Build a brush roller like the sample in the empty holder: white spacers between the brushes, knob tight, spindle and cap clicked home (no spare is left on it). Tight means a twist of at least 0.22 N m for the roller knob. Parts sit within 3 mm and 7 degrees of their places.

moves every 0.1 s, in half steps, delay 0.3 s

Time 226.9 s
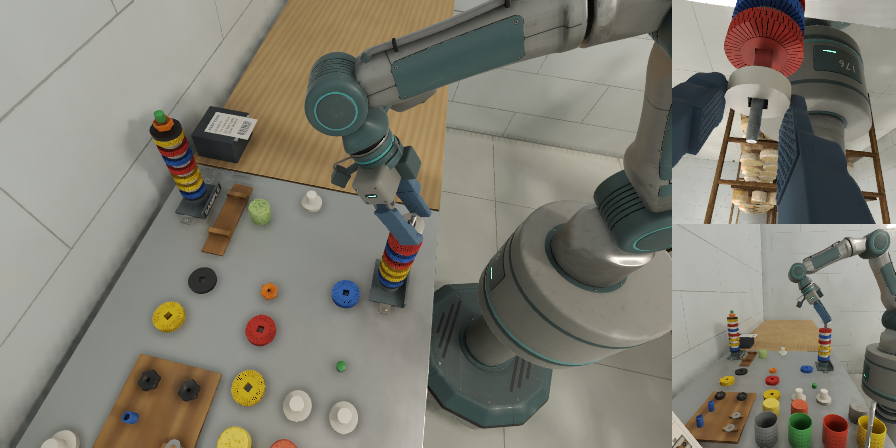C556 R538621335558580488534489594040e589535344

R503520501
hold
hold
R503498501
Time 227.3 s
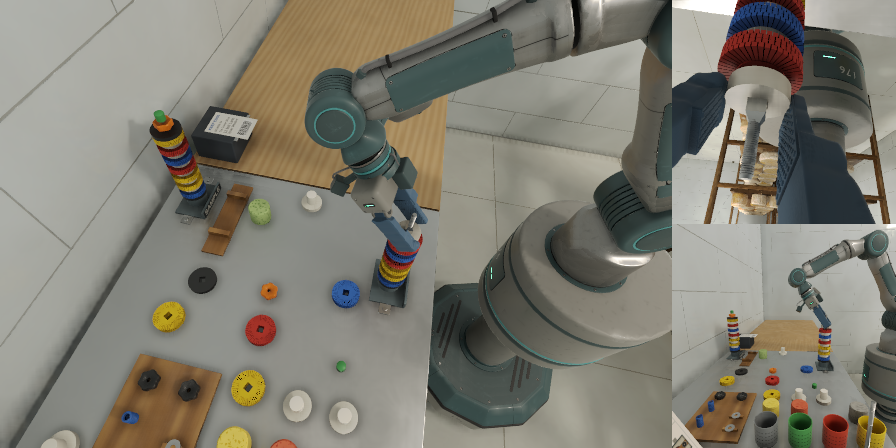C556 R538626335558580488534489594040e588536344

hold
R503498501500500500532
hold
hold
hold
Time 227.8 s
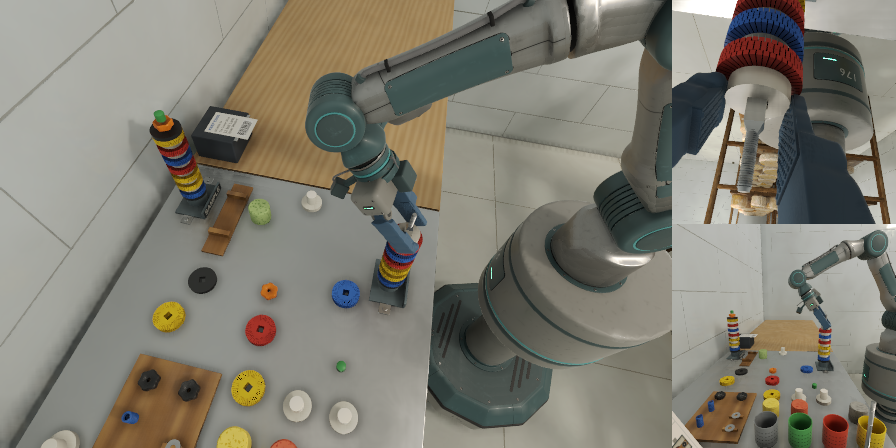C556 R538627335558581488534489594040e588536344

hold
hold
R503496501
R496492506
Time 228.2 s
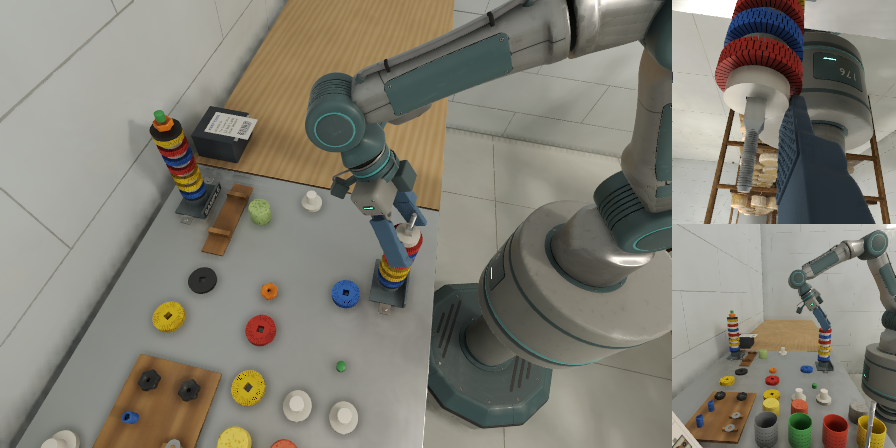C556 R538626335558581488534489593072e587536344

R488484512
R475476517
R466468517
R460466513501502502500
R457466503500506504500
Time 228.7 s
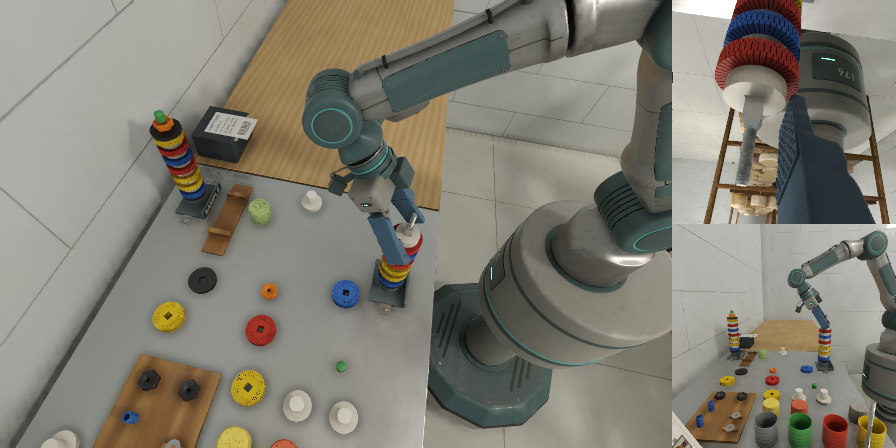C556 R536625336558581488534489594072e587536344

R459466476497520513500
R461470446497536520500
R463478415495552528500
R461488392492564529500
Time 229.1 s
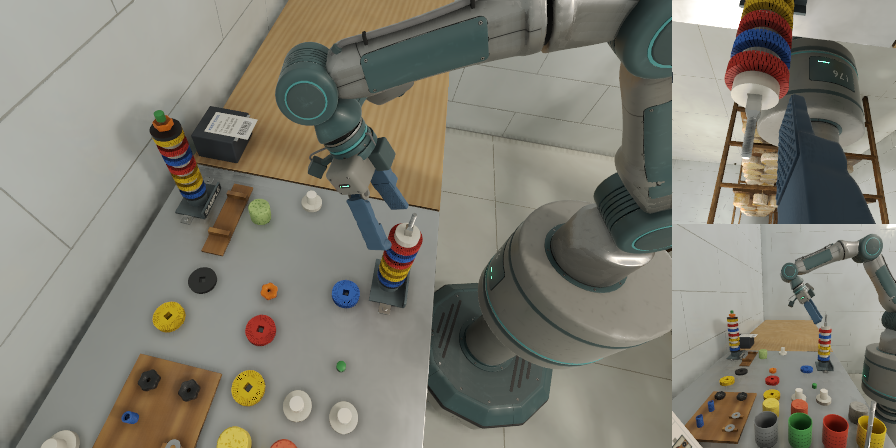C556 R526618338556582486537490592072e583539345

R459502384489572525500
R451516386489578520500
R441538397488580513500
R433558406487578508500
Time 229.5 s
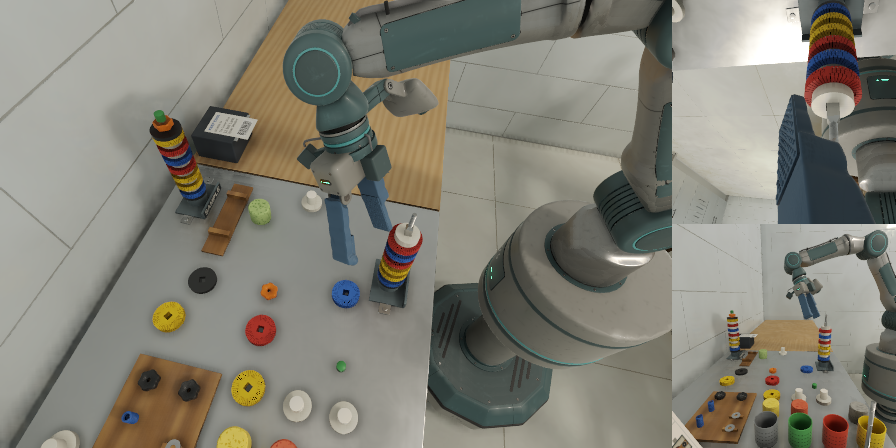C556 R517615319530589466571503570072e592533343

R428578420488576500500
R427586431487576495500
R428592443485576488500
R431592451483574484500
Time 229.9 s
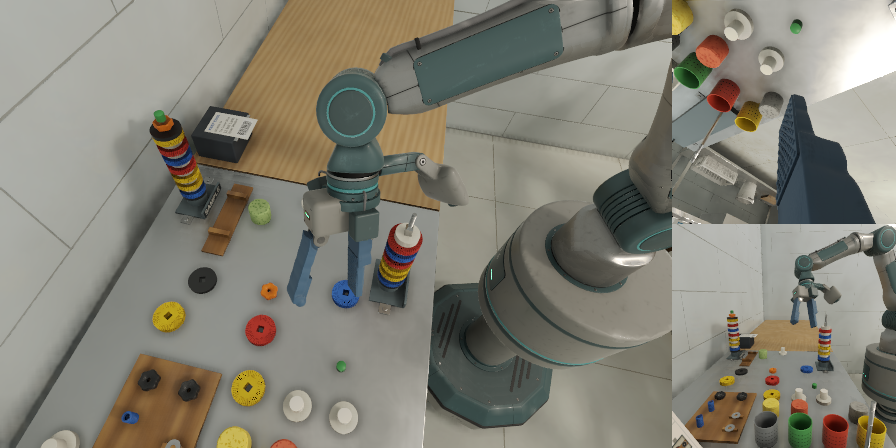C556 R504625298499587452597513520072e592533338

R437588462483568485500
R446578472484558485500
R462568481488544487500
R474556487491530493500
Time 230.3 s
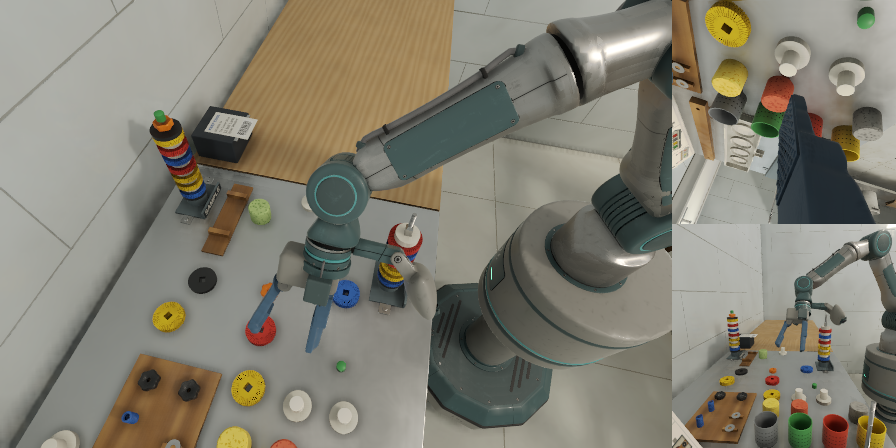C556 R488644286480584449594502466072e580541333

R486540491495518496500
R493526495
hold
R501502501
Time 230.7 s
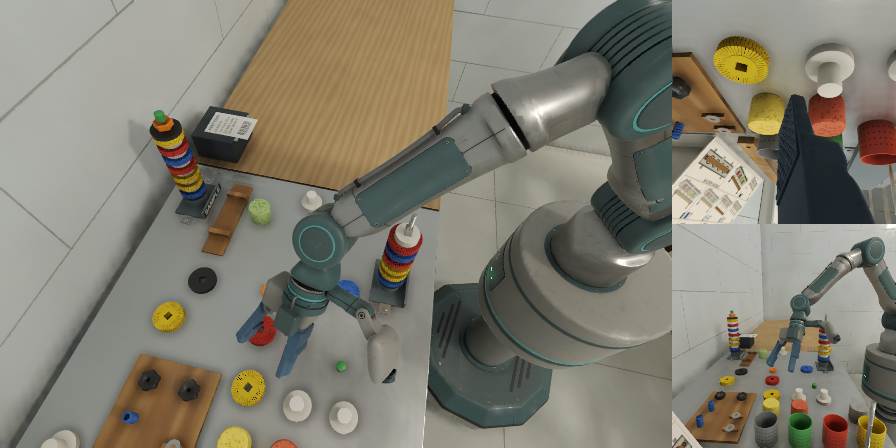C556 R480658282472582450580491441072e573548330

hold
hold
R495504491
R485514481
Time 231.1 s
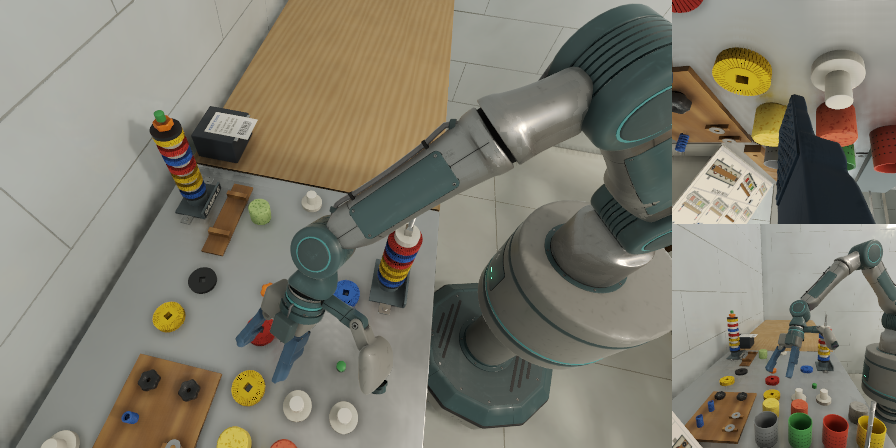C556 R479661281472582450579491440072e572549329

R476530468
R468538462
R472542466
R478538476499502501500
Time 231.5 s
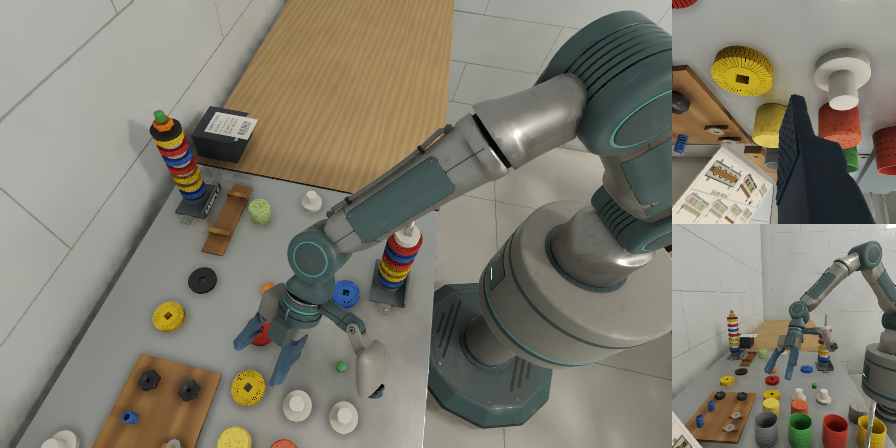C556 R477663278472582450579491440072e568553327

R485530489
R492520497
R497508500
hold
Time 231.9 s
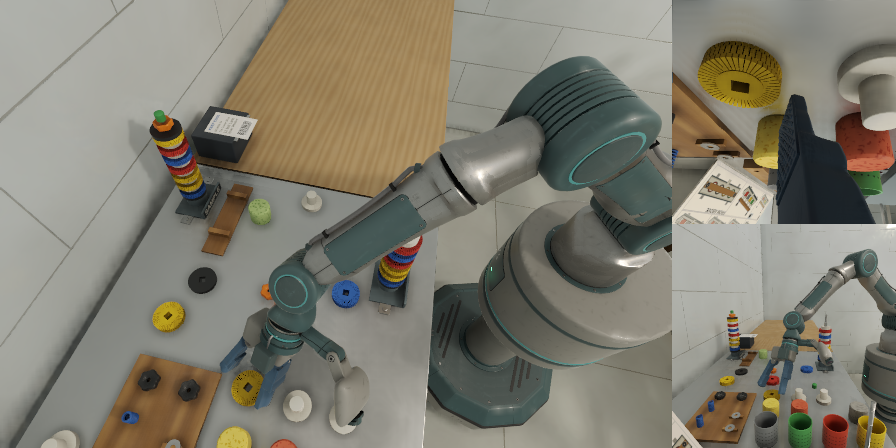C556 R471672272472582450579490440072e563560324

hold
hold
hold
R501496501500500500470
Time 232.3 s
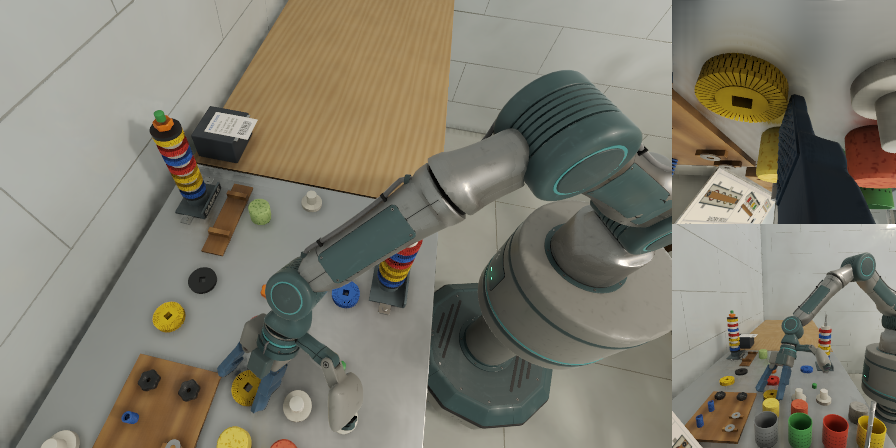C556 R470675272471582450579491439072e561563323

hold
hold
hold
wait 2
R503490500
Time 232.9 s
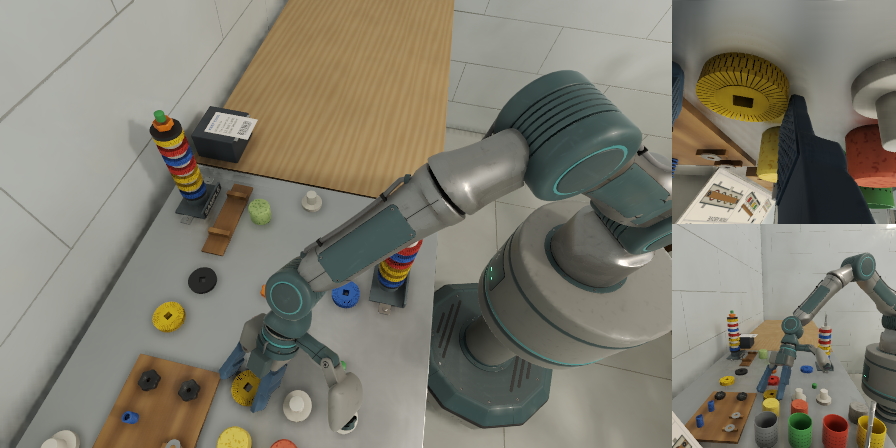C556 R470675272471582450579490439057e561563323

R503478500
R510458505500494500500
R522438509503482497500
R543422523506464495500
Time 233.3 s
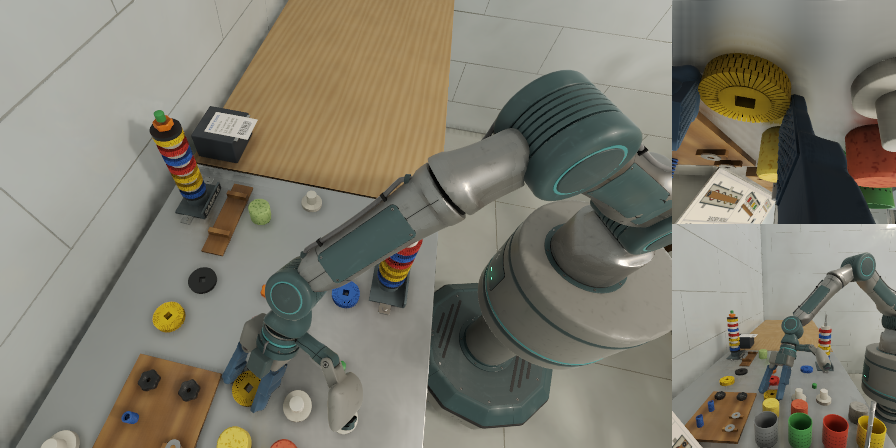C556 R470674272471582450579490439056e561562323

R567416543509446492500
R584414563512436489500
R590414576512434489500
R589414580509436490500
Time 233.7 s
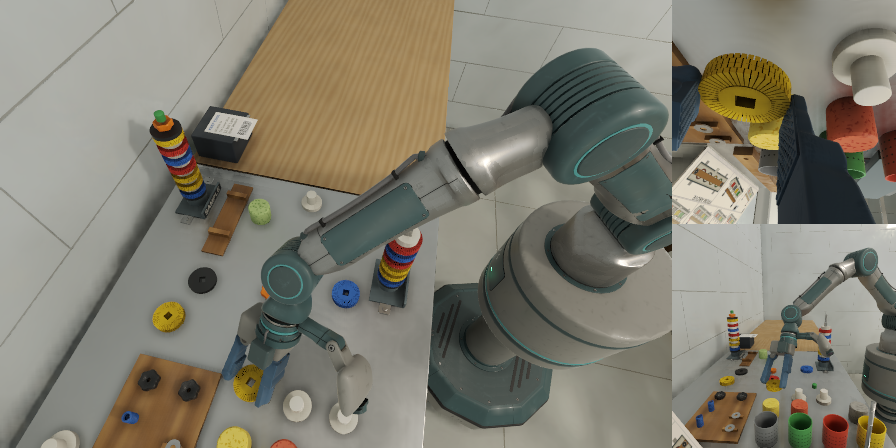C556 R476661275483584448589490455056e567554328

R586412581504440491500
R583406579501442494500
R582402575496440496500
R583402575494438500500
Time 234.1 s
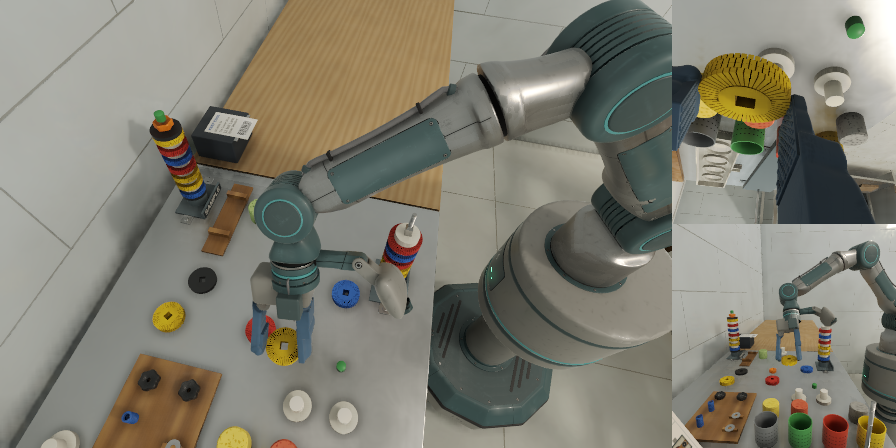C556 R494643290511587452599486498056e574547335

R583408577492434503500
R586412583493428502500
R587420589493424501500
R580428588496426500500
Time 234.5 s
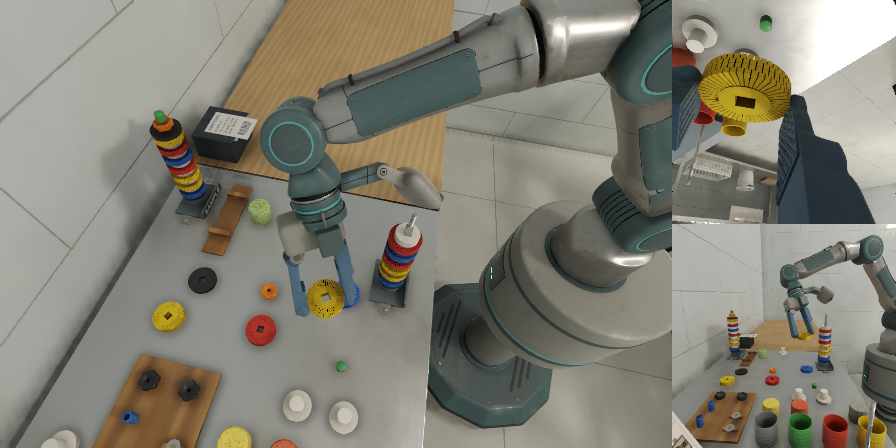C556 R510623306531585458590487541056e582539341

R573438585497432497500
R563448576497440494500
R550460565498452491500
R537474548500464493500
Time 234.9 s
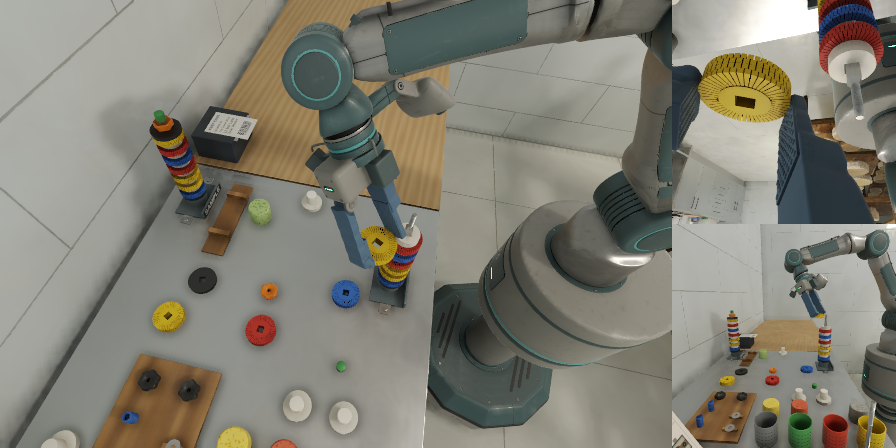C556 R527607324548584475558491581056e591534343

R527490531500476496500
R516498517498486496500
hold
hold
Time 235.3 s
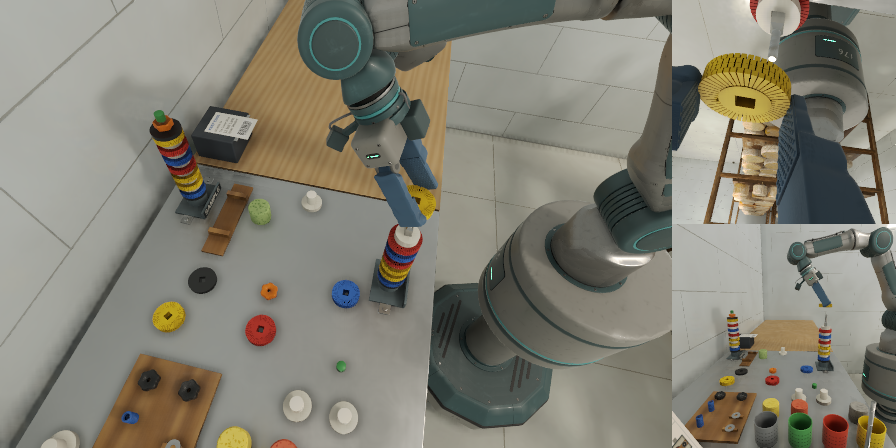C556 R536601335557582489531491595056e593532344

hold
hold
R503510501
R503524501
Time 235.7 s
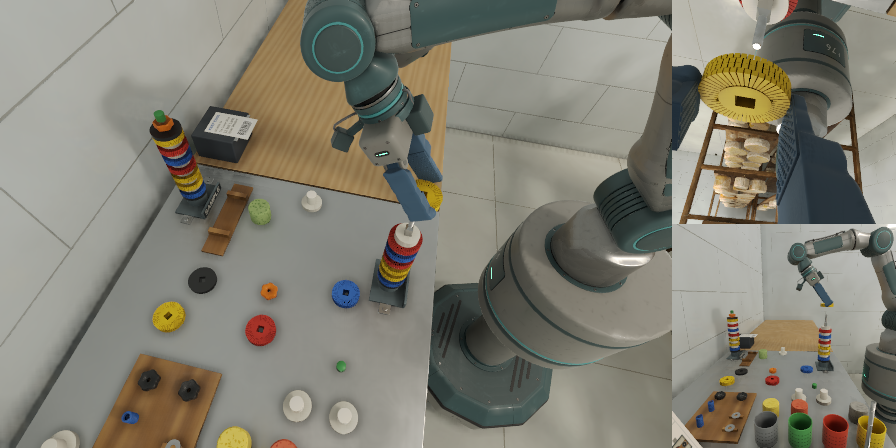C556 R537601337559581492525491596056e593532344

R503536501
R503540501
R503538501
R503536501
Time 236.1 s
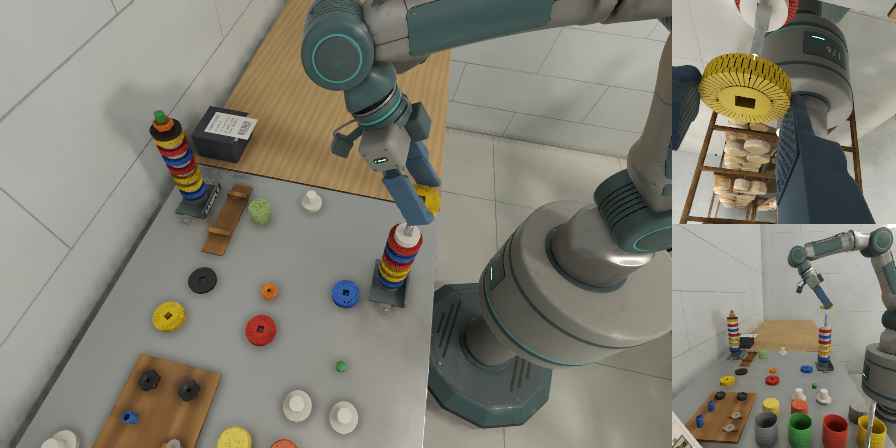C556 R537606337559581492525491596056e592533344

R503534501
R503532501
R503528501
R504522501
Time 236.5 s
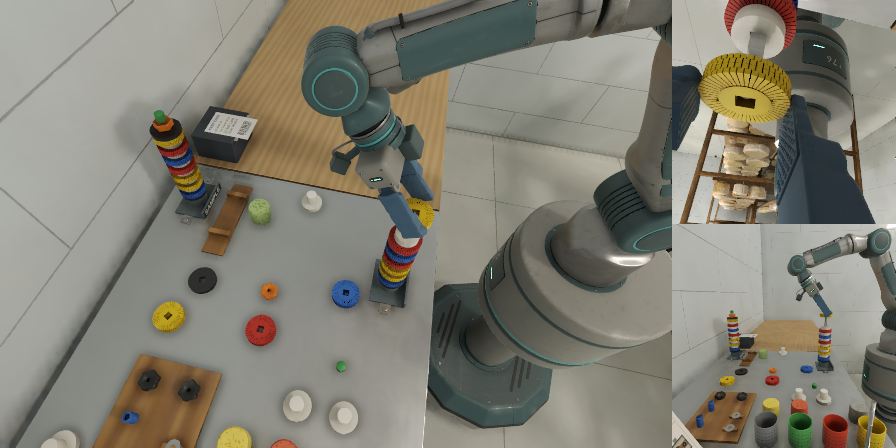C556 R537614338559580492525491596056e591534344

R503516501
R503514501
R503516501
R502516499
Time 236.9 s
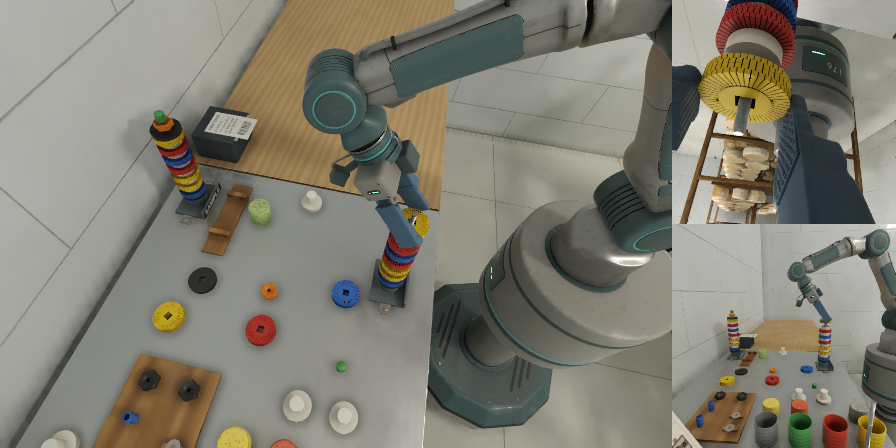C556 R538620338559581492525491596056e589535344

R502508499
R503502501
hold
hold
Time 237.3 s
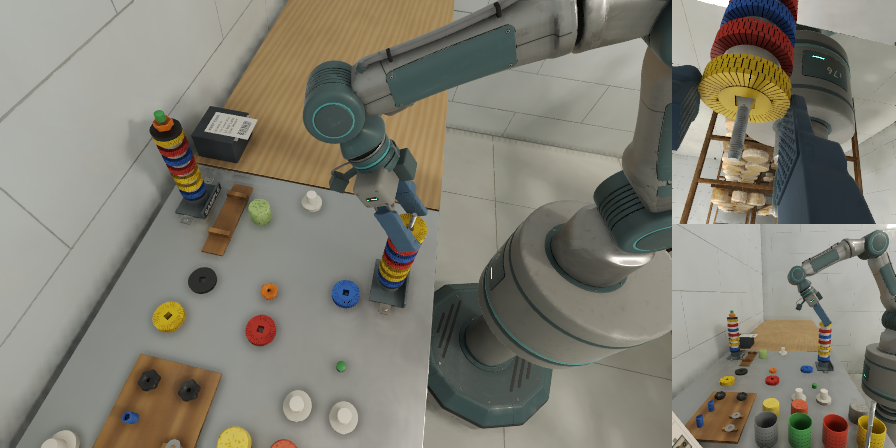C556 R537623337559581492525491596056e588535344

R503496501500500500516
hold
hold
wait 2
R496492506
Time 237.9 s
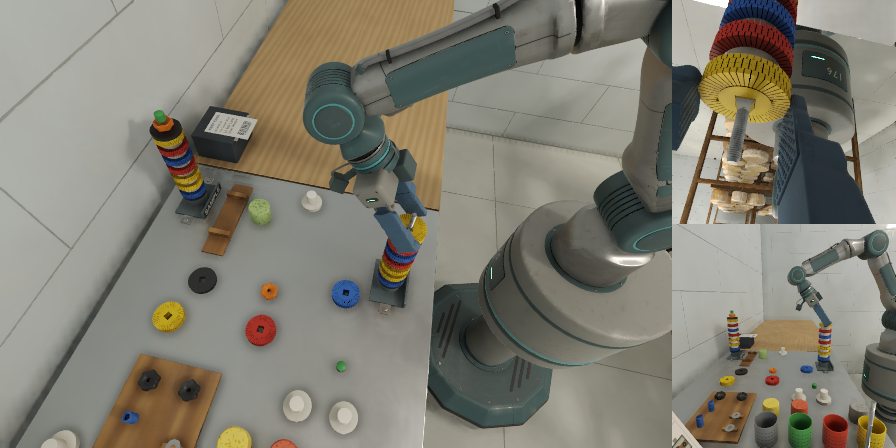C556 R537623338559581492525491596059e588535344

R487484511
R473474514
R461470516500502500500
R452472513503508501500
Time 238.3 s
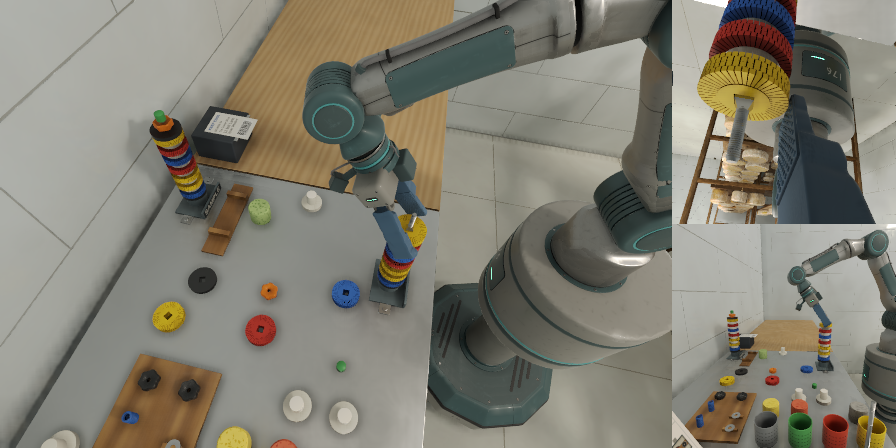C556 R536622338559581492525491596072e587536344

R443484508505516502500
R428512498511536506500
R412542494515556509500
R397562490517572513500
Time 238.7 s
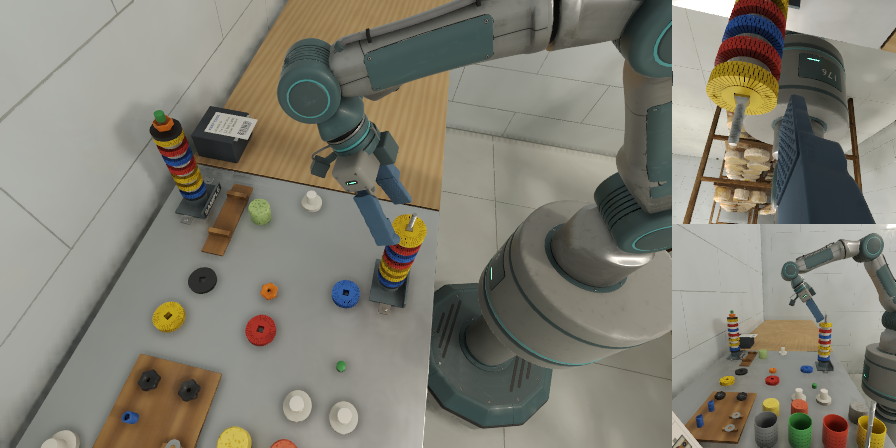C556 R527617341558581491529490595072e580540346

R388570488515580516500
R380568486510584521500
R373564487507584525500
R371556488500586525500
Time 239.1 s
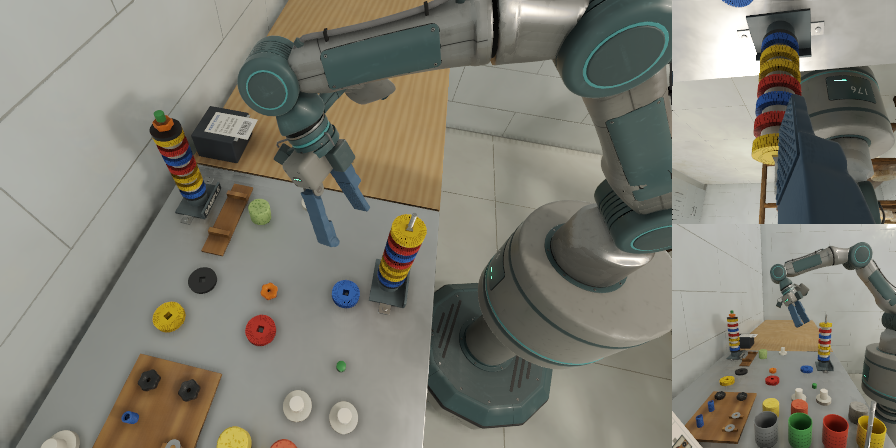C556 R507627339545586478566484573072e569550349

R373550486493586523500
R380548488486584517500
R391548489481584512500
R404548491478578505500
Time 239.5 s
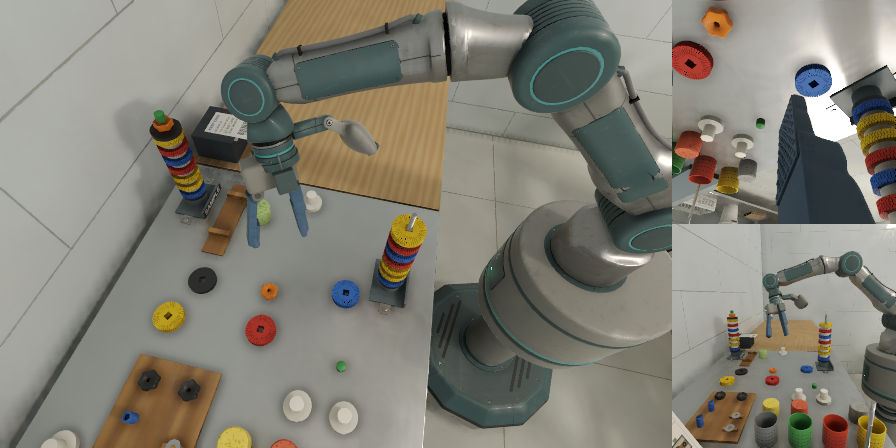C556 R480640336513592463598494520072e563557352

R420544494476568500500
R438544498478556499500
R453542499482544500500
R472534497488528500500
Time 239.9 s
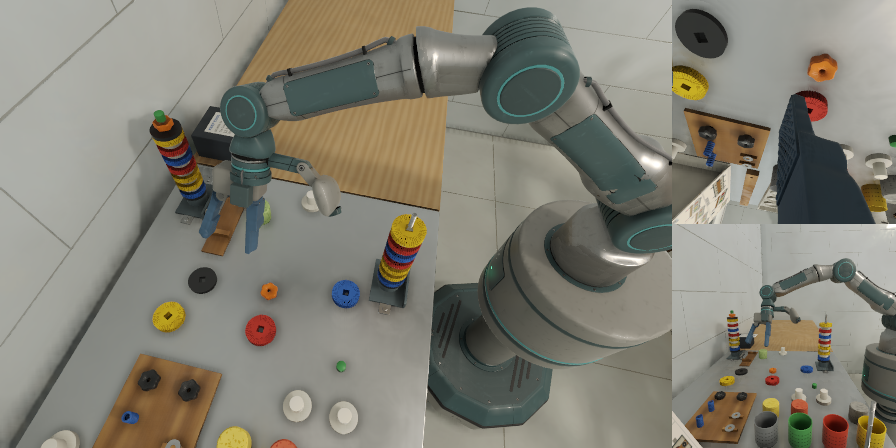C556 R460650334487588454595498469072e559563354

R486524498494514499500
R497510500
hold
hold
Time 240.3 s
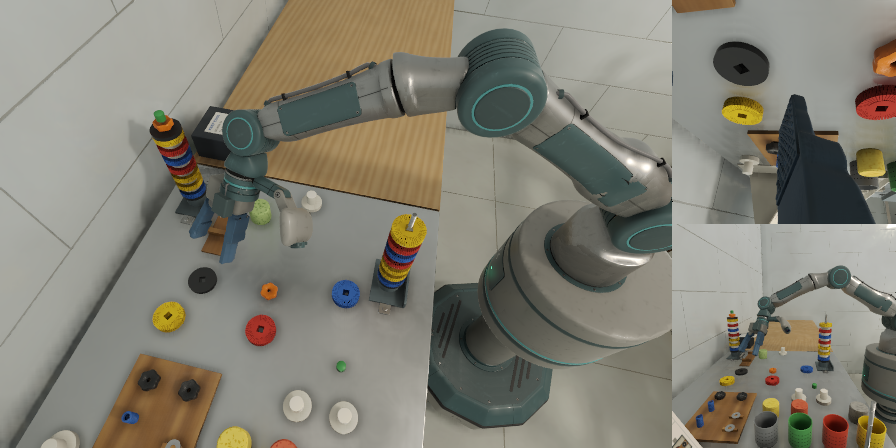C556 R449659333473582450580491441072e555570355

hold
hold
R495504491
R485514478
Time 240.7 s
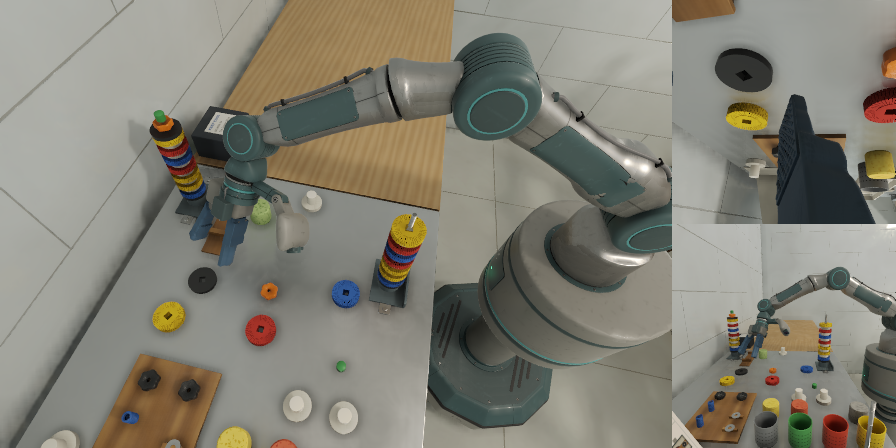C556 R448661333472582450579490440072e554571355

R476530465
R469540461
R472544466
R478540476
R486530488
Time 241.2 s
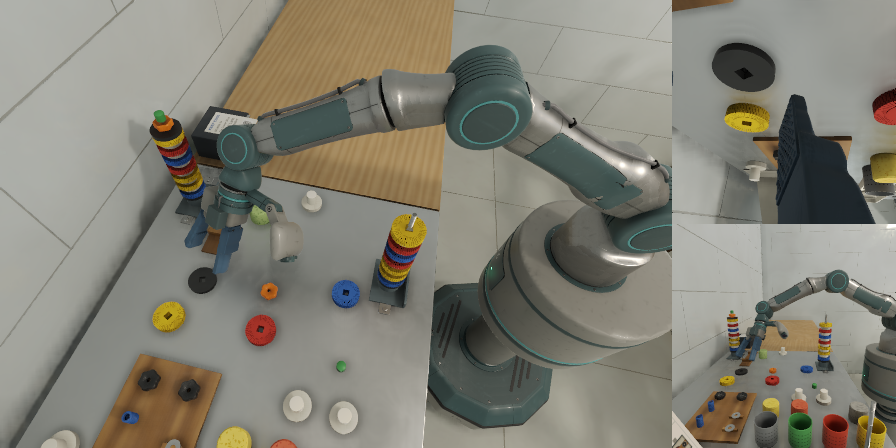C556 R445664329472582450579490440072e551575353

R492520497
R497508500
hold
hold
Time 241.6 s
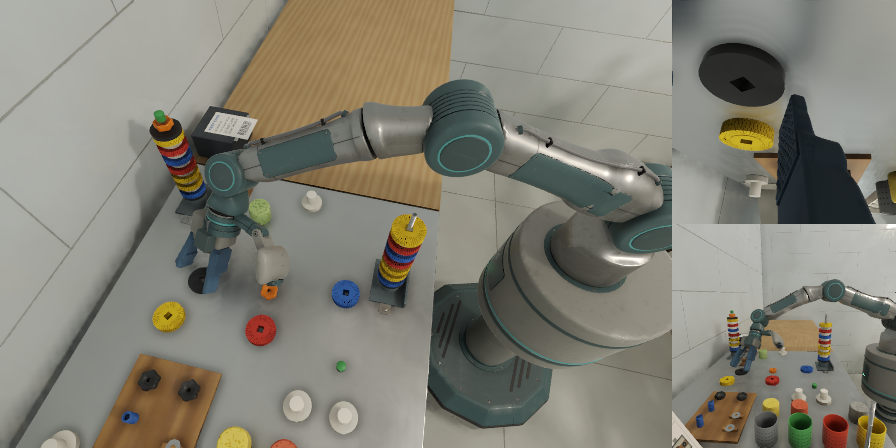C556 R439674324472582450579490440072e546587350

hold
R501496501499500501500
R501496501499500501470
hold
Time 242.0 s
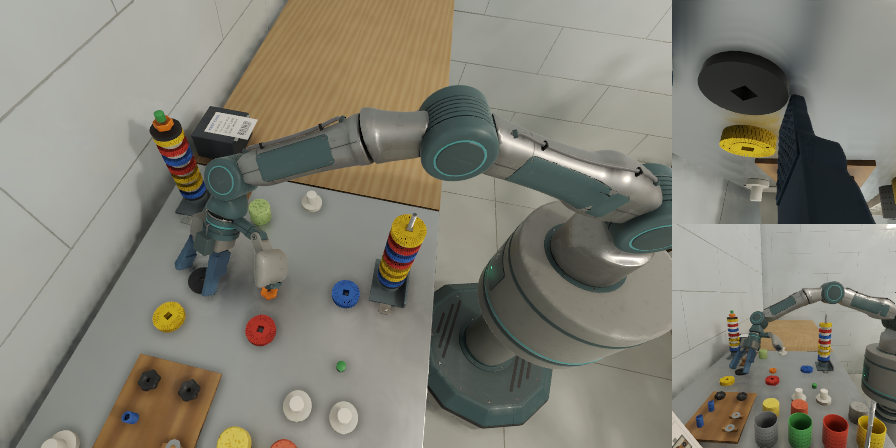C556 R438675324472582450579490440072e546587350

hold
hold
R504496502
hold
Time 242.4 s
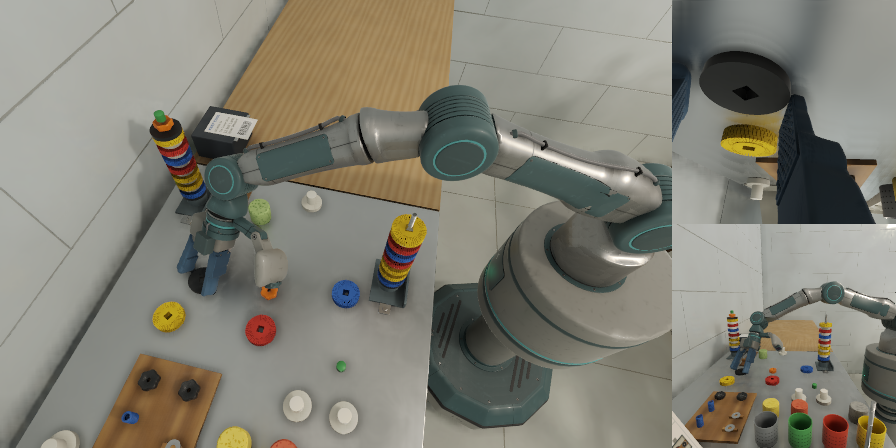C556 R438675324472582450579490440056e546587350

R504494502
R503484500
R506472500
R516456499500496497500
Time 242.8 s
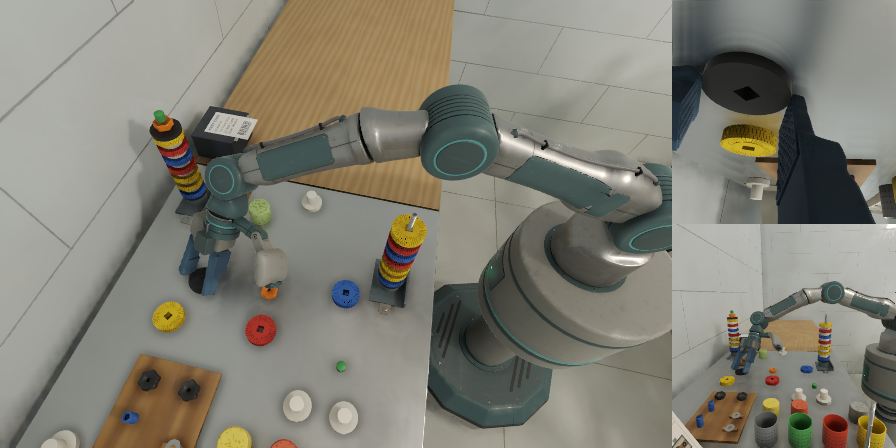C556 R438675324472582450579490440056e546587351

R533442497500492494500
R561434496498482489500
R591434493498472483500
R612434495498466483500
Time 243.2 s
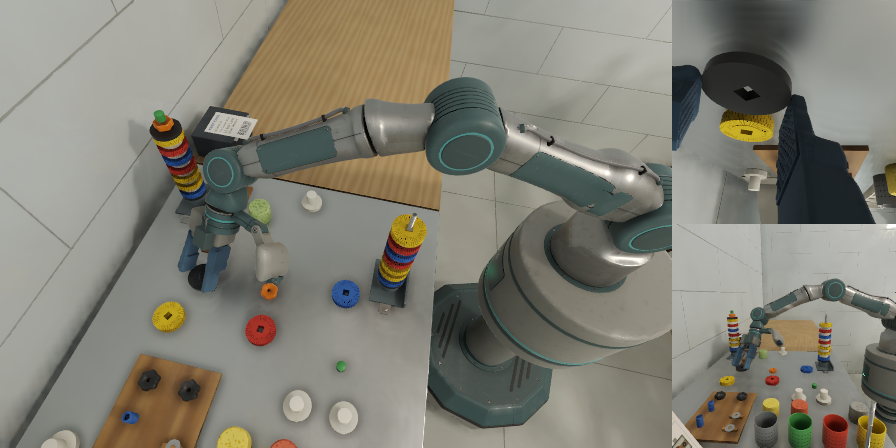C556 R441667323475582449581489442056e548582350

R621428496499460483500
R623422500499456488500
R620420503501452494500
R617416506501450502500
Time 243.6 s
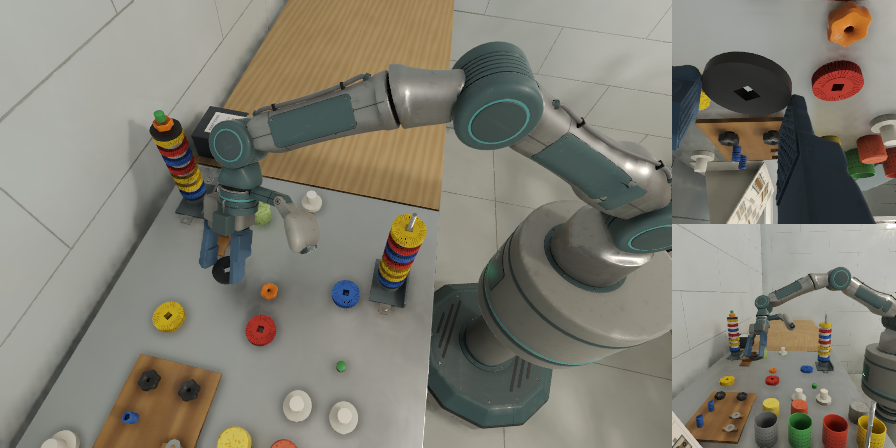C556 R459655322492583445589480458056e553571351

R613412511501450506500
R611412514499450509500
R609412517498450511500
R609414520499454508500
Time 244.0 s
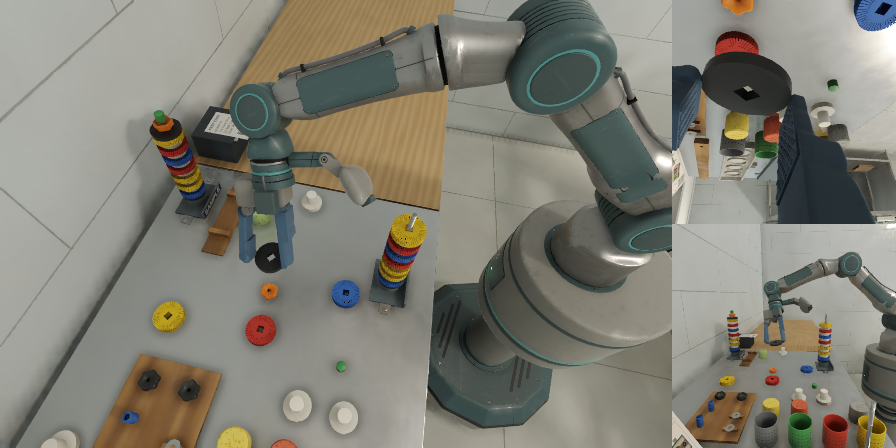C556 R483638323512583446597480490056e564556351

R610414520498458506500
R613418521496462504500
R612422522495466503500
R604432519496472501500
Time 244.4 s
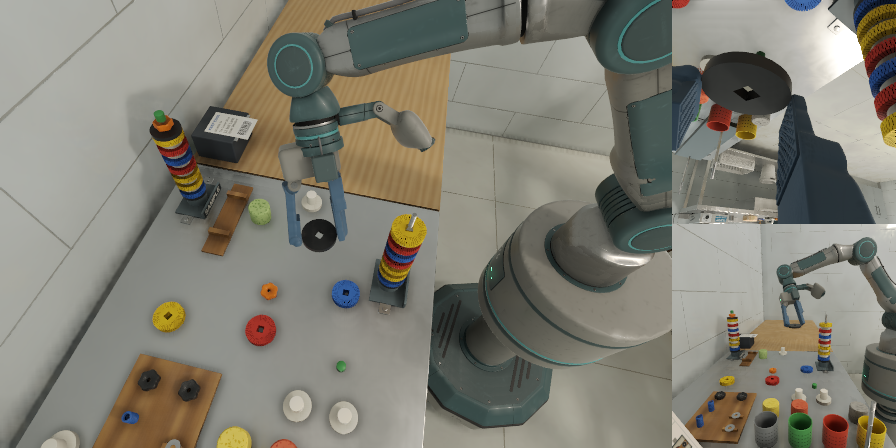C556 R509618327524584451596488527056e585538350

R595444517496476499500
R580458515497480497500
R564470512497484497500
R545486507499490497500
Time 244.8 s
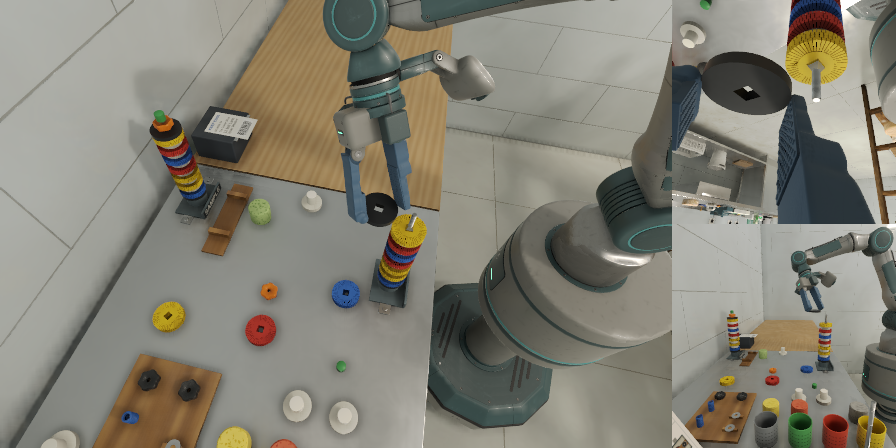C556 R530604331532583454588491546056e601529349

R527498504499494497500
R514502503
R506500501
hold
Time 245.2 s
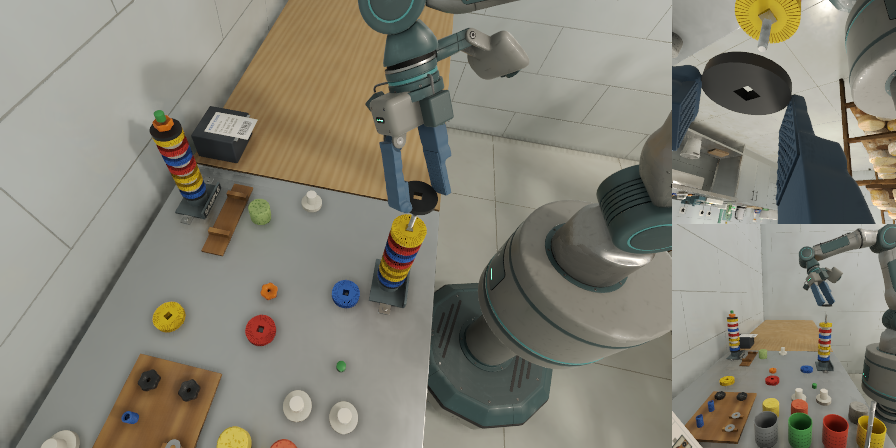C556 R540601333537581456584490553056e608526349

hold
R503512499
R501526498
R502538501
R502542501
